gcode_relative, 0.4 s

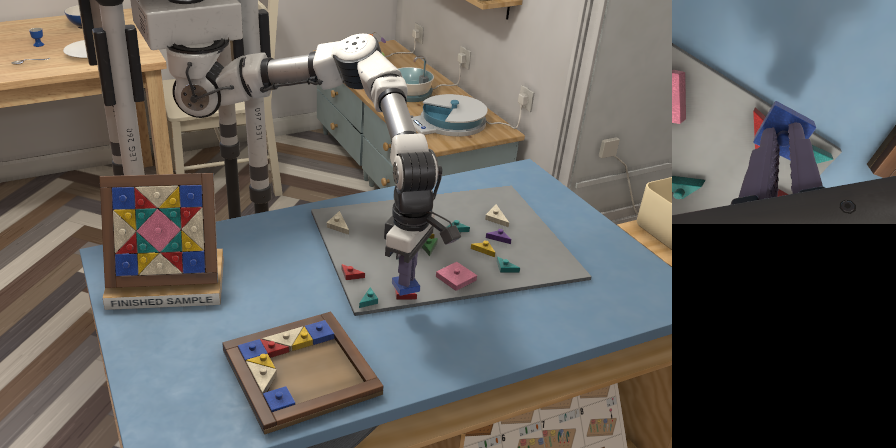R 793 230 84, -1 0 -100, 62 -78 -1, 11. Base. Camera 1786 -343 936, -77 33 -54, 39 92 1

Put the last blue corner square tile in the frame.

G91 G1 X71.9 Y-90.1 Z-0.1 A0.0 B0.0 C4.9 S0.0
